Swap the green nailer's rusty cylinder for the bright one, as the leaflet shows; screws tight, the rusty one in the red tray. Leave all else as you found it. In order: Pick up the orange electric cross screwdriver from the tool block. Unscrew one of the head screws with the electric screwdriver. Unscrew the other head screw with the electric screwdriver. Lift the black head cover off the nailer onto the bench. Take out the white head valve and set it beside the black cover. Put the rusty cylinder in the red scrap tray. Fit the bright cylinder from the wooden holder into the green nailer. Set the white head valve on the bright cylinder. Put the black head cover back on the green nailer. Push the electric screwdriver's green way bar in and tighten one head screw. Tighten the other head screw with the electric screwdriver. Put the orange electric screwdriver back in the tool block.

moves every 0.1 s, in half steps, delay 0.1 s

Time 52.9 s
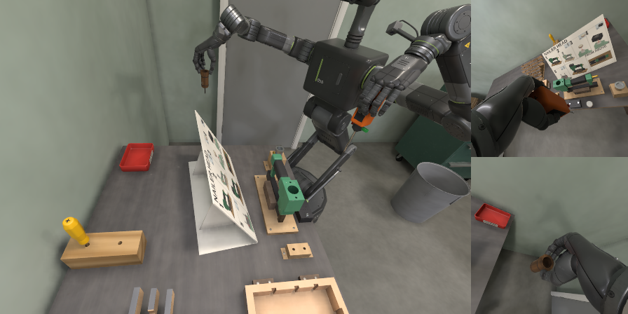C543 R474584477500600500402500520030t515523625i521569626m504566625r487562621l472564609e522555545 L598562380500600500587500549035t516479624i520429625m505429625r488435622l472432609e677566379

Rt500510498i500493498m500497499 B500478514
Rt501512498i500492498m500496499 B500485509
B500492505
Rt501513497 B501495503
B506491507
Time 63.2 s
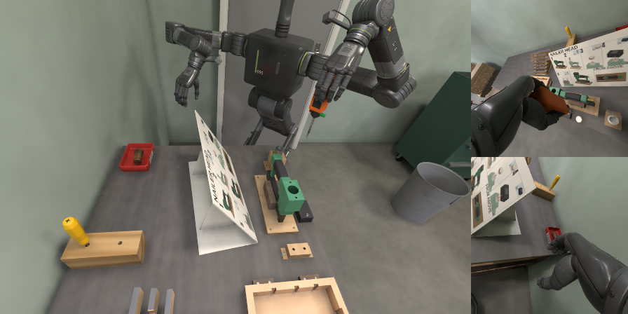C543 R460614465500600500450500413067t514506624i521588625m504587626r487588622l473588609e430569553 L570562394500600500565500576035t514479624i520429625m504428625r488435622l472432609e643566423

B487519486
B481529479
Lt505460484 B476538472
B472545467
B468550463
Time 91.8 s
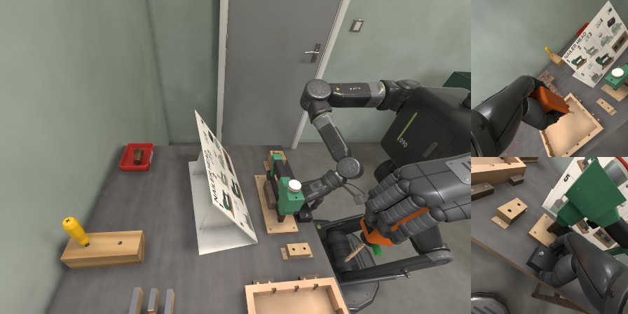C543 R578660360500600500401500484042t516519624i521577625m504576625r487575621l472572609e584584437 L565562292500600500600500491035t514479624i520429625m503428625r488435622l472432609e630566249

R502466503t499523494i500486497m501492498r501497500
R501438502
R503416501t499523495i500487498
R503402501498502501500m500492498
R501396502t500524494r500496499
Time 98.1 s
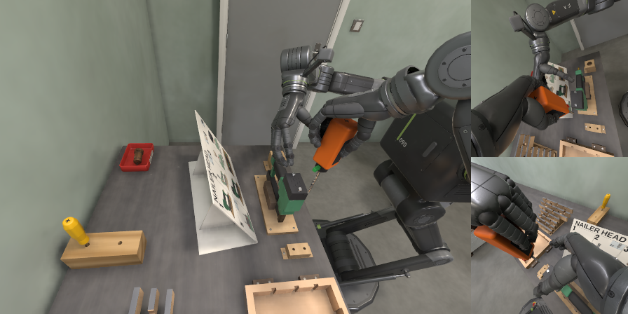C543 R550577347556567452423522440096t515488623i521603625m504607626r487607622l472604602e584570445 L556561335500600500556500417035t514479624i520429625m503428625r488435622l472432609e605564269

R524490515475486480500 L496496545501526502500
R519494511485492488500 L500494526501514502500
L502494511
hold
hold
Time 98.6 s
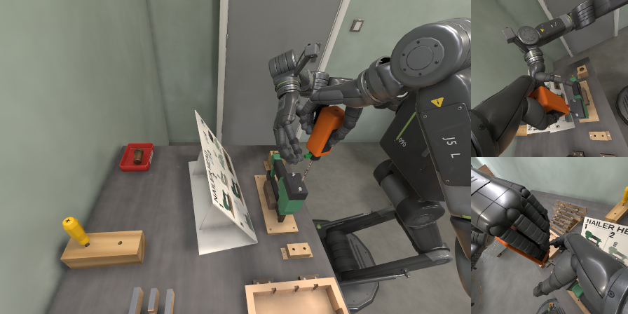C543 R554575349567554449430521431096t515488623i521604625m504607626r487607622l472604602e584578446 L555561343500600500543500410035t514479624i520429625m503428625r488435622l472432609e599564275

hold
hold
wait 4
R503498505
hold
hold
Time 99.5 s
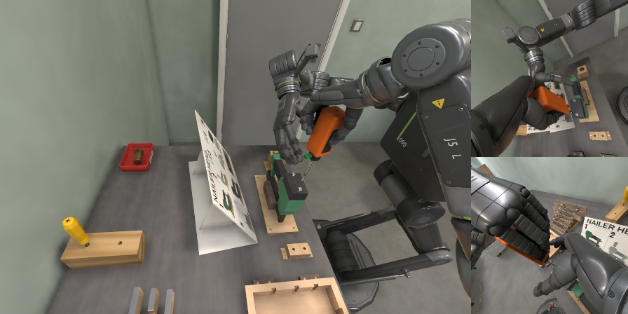C543 R554575349567554449430521432096t515488623i521604625m504607626r487607622l472604602e584578446 L555561343500600500543501410035t514479624i520429625m503428625r488435622l472432609e599564275

R515496512497498499500
R528496520
R534498523
R534498519
R525496512
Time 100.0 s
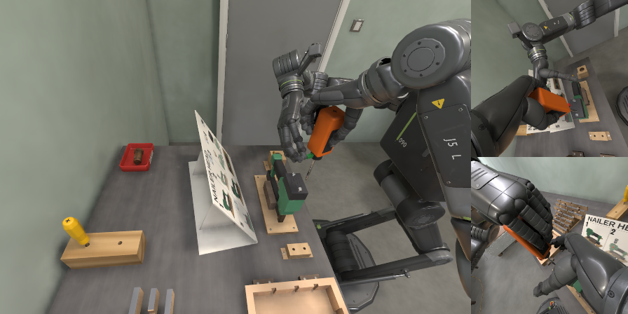C543 R558575352567553449431521431096t515488623i521607624m504607626r487607622l472604602e585579451 L555561343500600501543501410035t515479624i520429625m504428626r488435622l472432609e599564275

R511496505
R483496492i500498501
R457496485 L500498500498498501500
R438498505i501498501 L502498499498486501500
R436504530501502502500 L503498501500472500500
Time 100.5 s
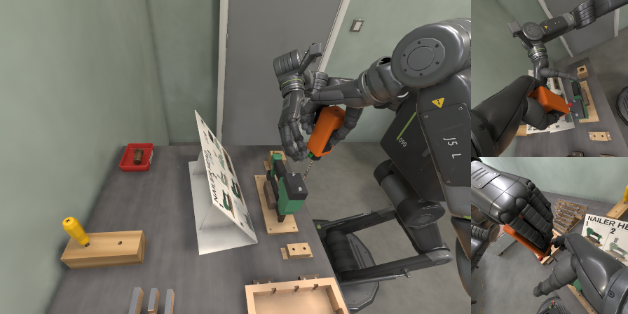C543 R556574352568553449431521431096t515488623i521606624m504607626r487607622l472604602e585579449 L555561343500600500543500410035t515479625i520429625m504428626r488435622l472432609e599564275

R459504546507506507500i500501500 L504496502500466500500
R489502548515510512500 L505496504500464500500
R507502548520514516500 L508496504498464501500
R514504546524516518500 L507498503500466500500
R518506550526516519500 L504500499500466500500
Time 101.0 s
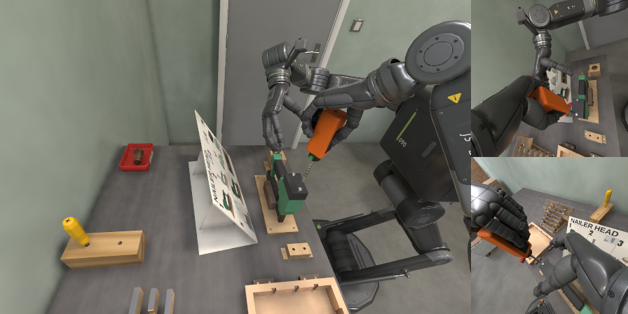C543 R547576362560562450425522437096t515488623i521605625m504607626r487607622l472604602e586575453 L555562343500600500567500426035t515479625i520429625m503428626r488435622l472432609e601563273

R518508557528516520500 L503500498500466500500
R520508563528516520500 L503498501500466500500e504484499
R523510564526516519500 L504498502500466500500
R522508562526516519500 L505498504498466501500
R522508562526516519500 L504500502498468501500
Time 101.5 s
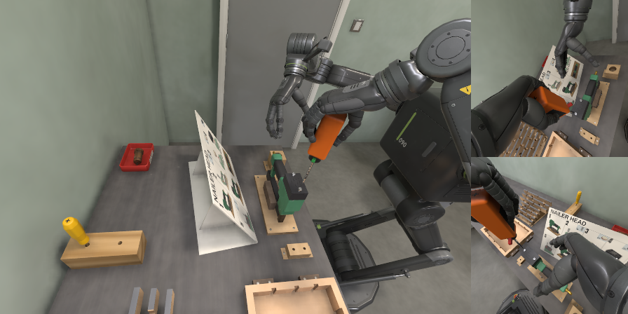C543 R550580376541582460413521455096t515488623i521605625m504607626r487607622l472604602e591569468 L556563342500600500587500450035t515479625i520429625m503428626r488435622l472432609e603560272

R521510561526516519500 L504510502500476500500
R521510561526516519500 L503518501500486500500
R521510561526516519500 L503512501
R521510561526516519500 L503502501
R522512560526516519500
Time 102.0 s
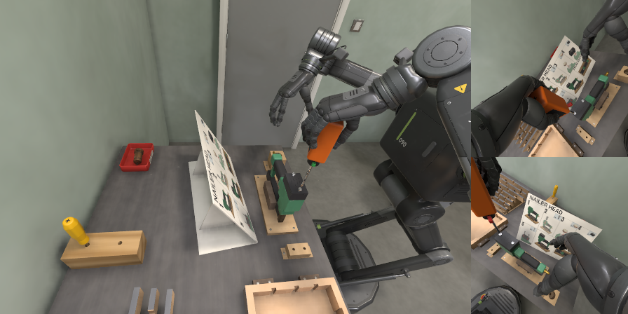C543 R554583393520595476405513473096t515488623i521605625m504607626r487607622l472604602e598564479 L556566342500600500594500467035t515479625i520429625m503428626r488435622l472432609e603560272

R522510560526514519500
R521512558526514519500
R519510555524514518500
R512506533515510509500
R506500513507504503500
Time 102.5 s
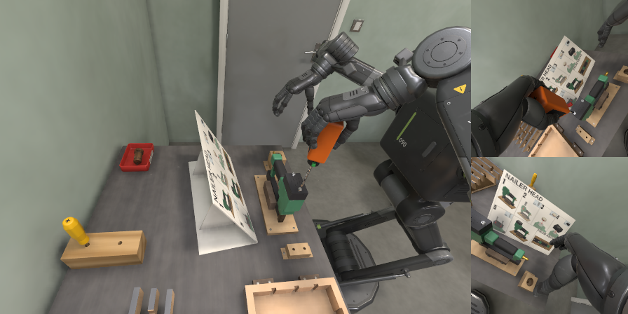C543 R558587409501600497401501488096t515488623i521605625m504607626r487607622l472604602e604561487 L556566342500600500594500466035t515479625i520429625m503428626r488435622l472432609e603560272

hold
Li500525492m501515495
hold
hold
hold
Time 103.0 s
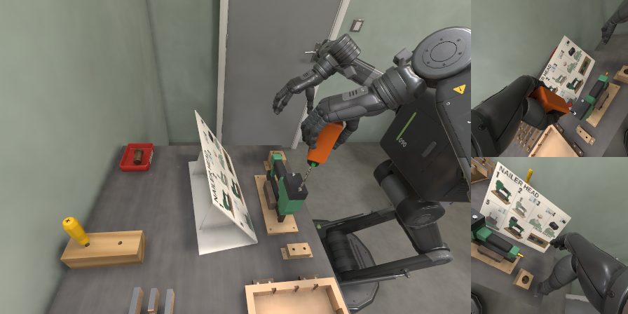C543 R559587411500600500400500490096t515488623i521605625m504607626r487607622l472604602e605560487 L556566342500600500594500466035t515479625i521429625m504428626r488435622l472432609e603560272

R503498498 L503496498
R502498496
hold
hold
hold
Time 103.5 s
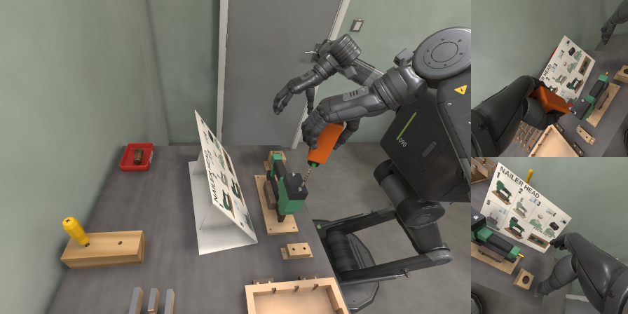C543 R559587410500600500400500490096t515488623i521605625m504607626r487607622l472604602e604560487 L556566342500600500594500466035t515479625i521429625m504428626r488435622l472432609e603560272

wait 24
L500502500
L500508500
L500510500
L502508499
L503508501
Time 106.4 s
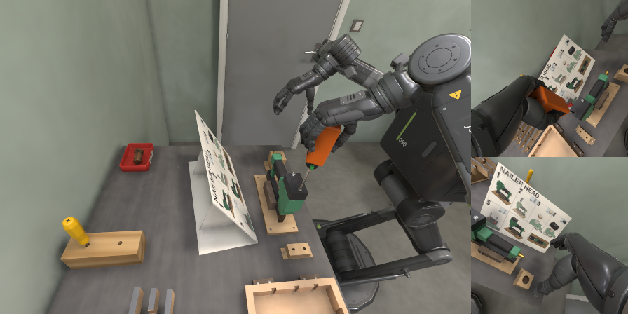C543 R559587410500600500400500490096t515488623i521605625m504607626r487607622l472604602e604560487 L555568342500600500594500466035t515479625i521429625m504428626r488435622l472432609e603561272

L503512501
hold
hold
hold
hold
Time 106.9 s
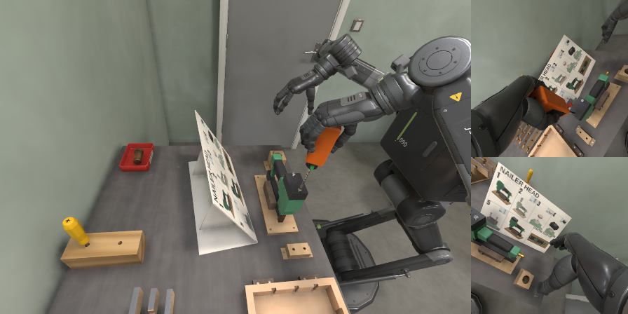C543 R559587411500600500400500490096t515488623i521605625m504607626r487607622l472604602e604560487 L556569342499600500594501466035t515479624i521429625m504428626r488435622l472432609e603562271

L502512499
hold
L502510499
hold
hold
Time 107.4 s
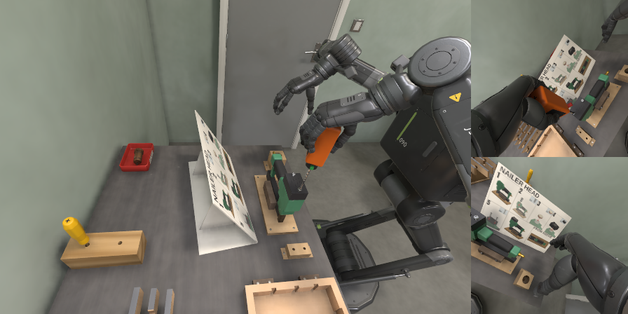C543 R559587411500600500400500490096t515488623i521605625m504607626r487607622l472604602e604560487 L556569342499600500594501466035t515479624i521429625m504428626r488435622l472432609e603562271

hold
hold
hold
L502510499
hold
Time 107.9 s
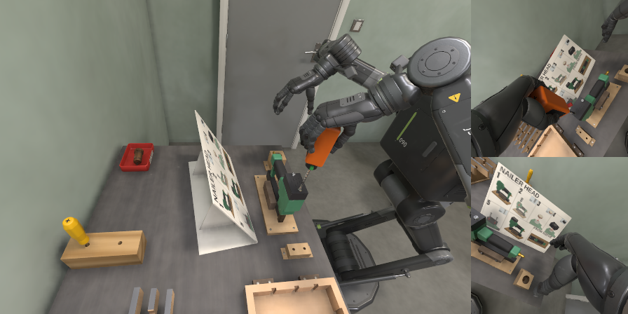C543 R559587411500600500400500490096t515488623i521605625m504607626r487607622l472604602e604560487 L556569342499600500594501466035t515479624i521429625m504428626r488435622l472432609e603562271

L502510499
hold
hold
L503512501
hold
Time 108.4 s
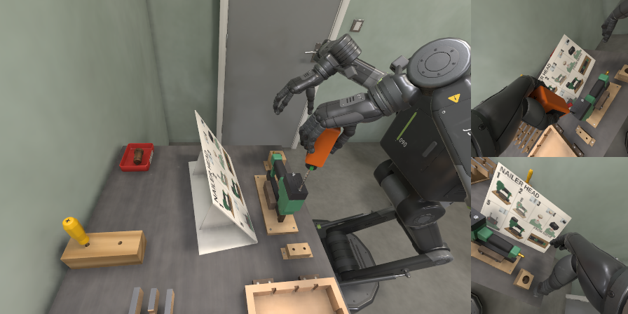C543 R559587410500600500400500490096t515488623i521605625m504607626r487607622l472604602e604560487 L556569342499600500594501466035t515479624i521429625m504428626r488435622l472432609e603562271

L502510499
hold
hold
L502512499
hold
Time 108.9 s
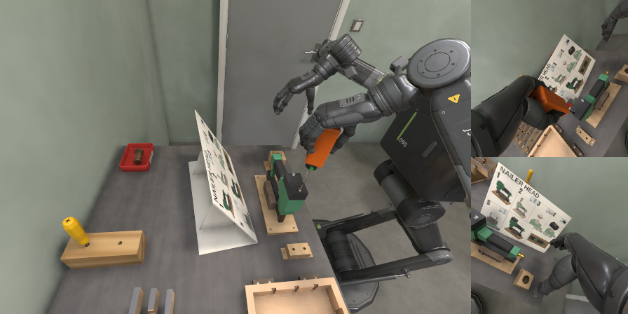C543 R559587410500600500400500490096t515488623i521605625m504607626r487607622l472604602e604560487 L556569342499600500594501466035t515479624i521429625m504428626r488435622l472432609e603562271

hold
hold
hold
Lm501515494
hold
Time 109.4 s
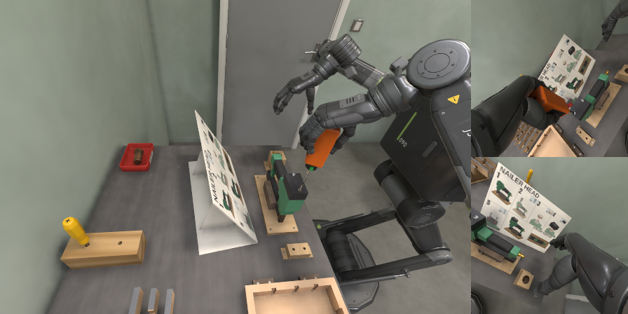C543 R559587411500600500400500490096t515488623i521605625m504607626r487607622l472604602e604560487 L556570342499600500594501466035t515479624i521429625m504428626r488435622l472432609e603562271

hold
L502512499
hold
hold
hold
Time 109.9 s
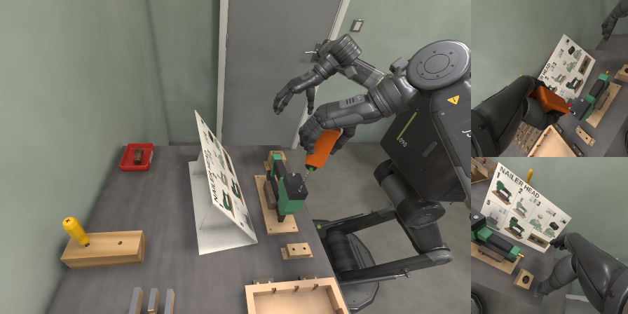C543 R559587411500600500400500490096t515488623i521605625m504607626r487607622l472604602e604560487 L556570342499600500594501466035t515479624i521429625m505428625r488435622l472432609e603562271

hold
hold
Lt498459484
L503510505t490460484i501526492m500510497
L502510506499504498500t482460484i502527492m500507498
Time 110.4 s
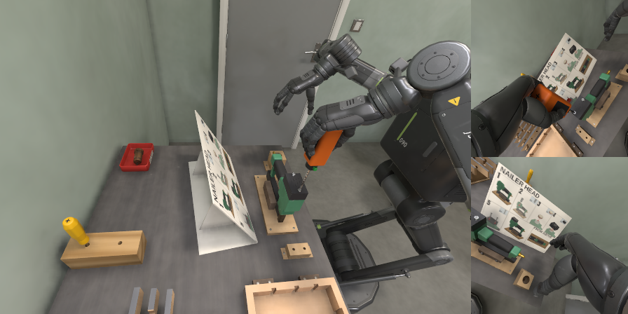C543 R559587410500600500400500490096t515488623i521605625m504607626r487607622l472604602e604560487 L556570341499600500595501468031t532477624i518428625m504434623r488435622l472432609e603562271

L502510506t480460484
hold
Lt480460483i502528491
hold
hold
L501504502499490498500
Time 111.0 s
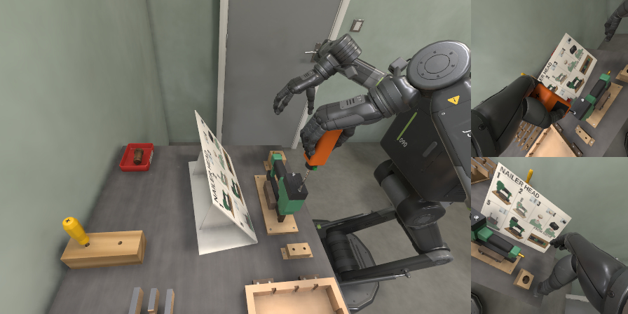C543 R559587410500600500400500490096t515488623i521605625m504607626r487607622l472604602e604560487 L556570342499600500595501469031t530477624i518428625m503434624r488435622l472432609e603562271

L501500502499476498500
L501500502499468498500t481460483m502509497
L502500499499466498500
L502500499500464500500e499472510
L502500499500466500500e505460508
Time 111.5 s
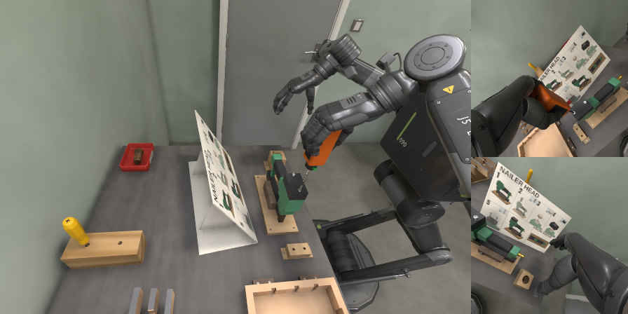C543 R559587411500600500400500490096t515488623i521605625m504607626r487607622l472604602e604560487 L556570342500600500600500492034t522478624i519427625m504430625r488435622l472432609e602559274

L502500499500468500500t490460483i501527491m501513495e507460507
L502498499499474498500e505464511
L502492499499484498500
L503486498500494500500t496461484i500526492e508476502
L504476499e512474500
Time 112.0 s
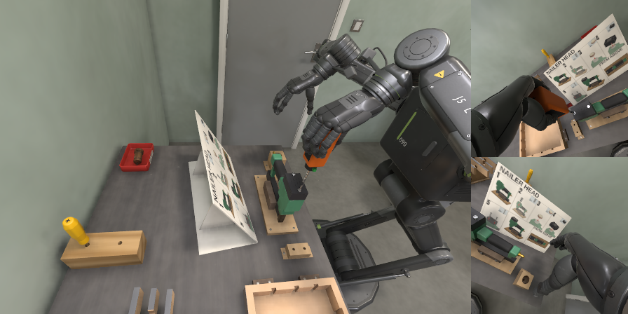C543 R559588411500600500400500490096t515488623i521605625m504607626r487607622l472604602e604560487 L555570342500600500598500519035t511478624i521428625m505427626r488435622l472432609e602550277

L506466501e511472502
L503466515501516502500t508459483i499524492m499515495e503484505
L503468529501532502500e499492506
L502470539501540502500
L503492541498540497500
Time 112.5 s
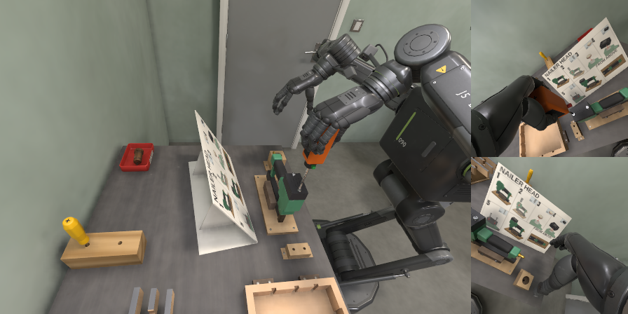C543 R559587410500600500400500490096t515488623i521605625m504607626r487607622l472604602e604560487 L555566345499600500599501510035t512478624i521428626m504427626r488435622l472432609e604546277

L495504539501538497500
L493504536501538497500
L497502535500536500500
L500498533500534500500
L504496521500522500500
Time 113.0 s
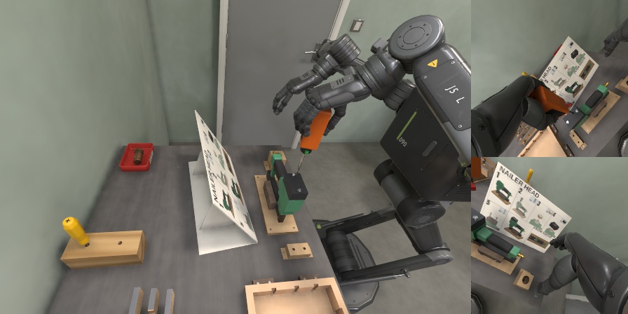C543 R559588410500600500400500490096t515488623i521605625m504607626r487607622l472604602e604560487 L554566356501600499596499473035t513478624i520427626m504427626r488435622l472432609e600549281

hold
L503496501
hold
hold
hold
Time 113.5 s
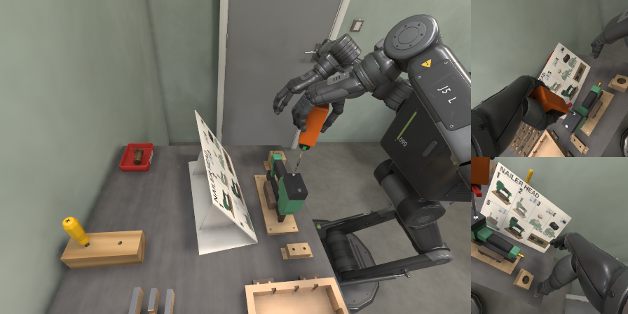C543 R559587411500600500400500490096t515488623i521605625m504607626r487607622l472604602e604560487 L554566358501600499594499466035t513478624i520427626m504427626r488435622l472432609e600550281

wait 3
L501502497
L501508497
L501510497
L502510499
L502510499
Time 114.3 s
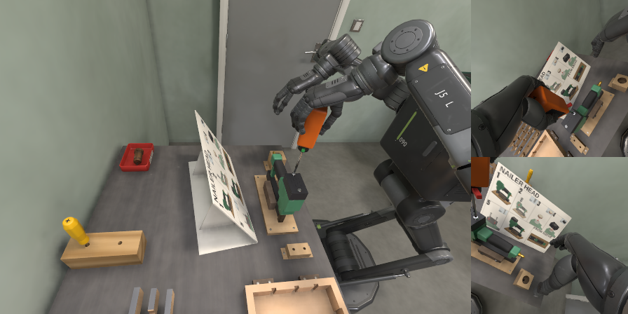C543 R559587411500600500400500490096t515488623i521605625m504607626r487607622l472604602e604560487 L553568357501600499594499466035t513478624i520427626m504427626r488435622l472432609e600551280

L503512498
L502512499t504460483i500525492
L502512499
hold
hold
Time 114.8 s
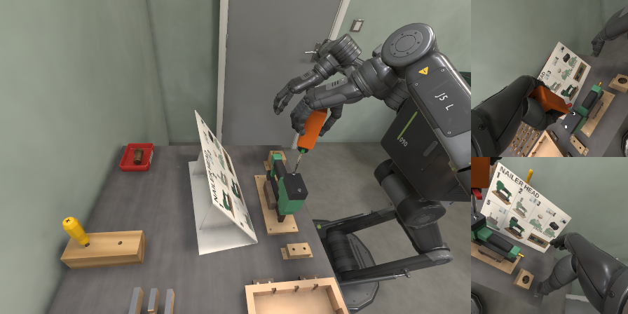C543 R559587411500600500400500490096t515488623i521605625m504607626r487607622l472604602e604560487 L554568357500600500594500466035t512477624i521427625m504426626r488435622l472432609e600551280

R502498499
hold
hold
hold
hold
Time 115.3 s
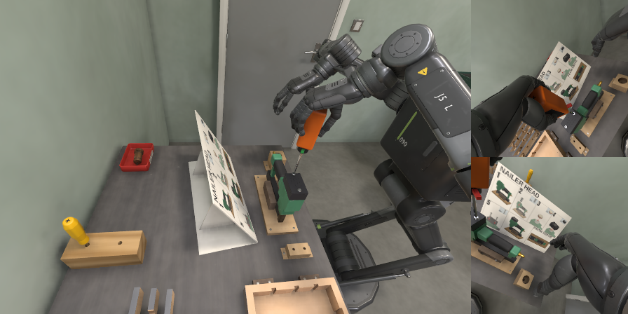C543 R559587411500600500400500490096t515488623i521605625m504607626r487607622l472604602e604560487 L554569357500600500594500466035t511477624i521427625m504426626r488435622l472432609e600551280

hold
hold
hold
L502510499
hold
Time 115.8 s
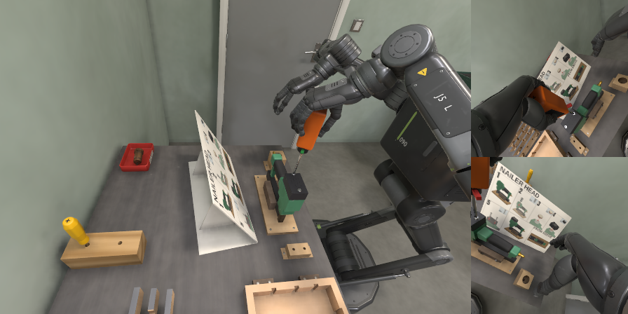C543 R559587411500600500400500490096t515488623i521605625m504607626r487607622l472604602e604560487 L554569357500600499594499466035t511477624i521427625m504426626r488435622l472432609e600551280

hold
L502510499t507460484
hold
L502510499
hold
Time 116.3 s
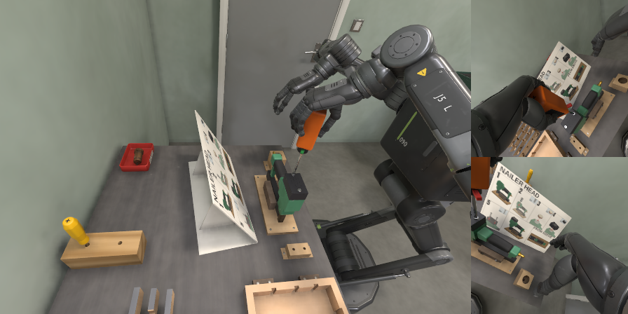C543 R559587411500600500400500490096t515488623i521605625m504607626r487607622l472604602e604560487 L554569357500600500594500466035t512477624i521427625m504426626r488435622l472432609e600552280

L502510499
hold
L502512499
hold
hold
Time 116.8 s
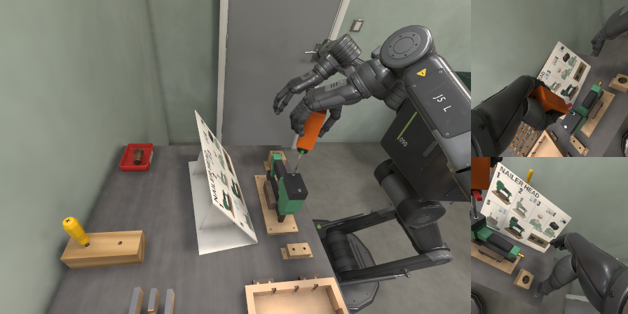C543 R559587411500600500400500490096t515488623i521605625m504607626r487607622l472604602e604560487 L554569357500600500594500466035t512477624i521427625m504426626r488435622l472432609e599552280

hold
hold
hold
hold
hold
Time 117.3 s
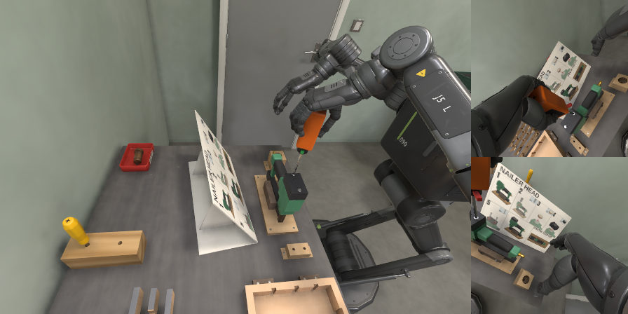C543 R559587411500600500400500490096t515488623i521605625m504607626r487607622l472604602e604560487 L554569357500600499594499466035t512477624i521427625m504426626r488435622l472432609e599552280

hold
hold
hold
hold
L503510498
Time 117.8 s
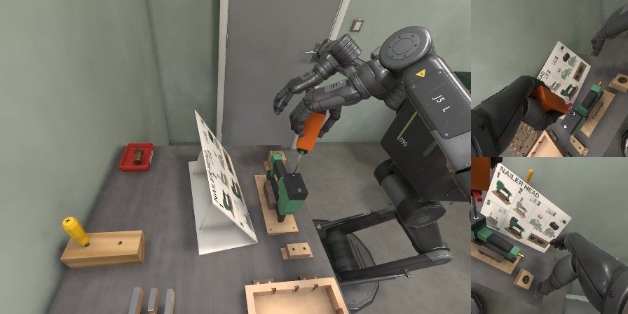C543 R559587411500600500400500490096t515488623i521605625m504607626r487607622l472604602e604560487 L554570357500600499594499466035t512477624i521427625m504426626r488435622l472432609e599552280

hold
L502510499
hold
L502510499
hold
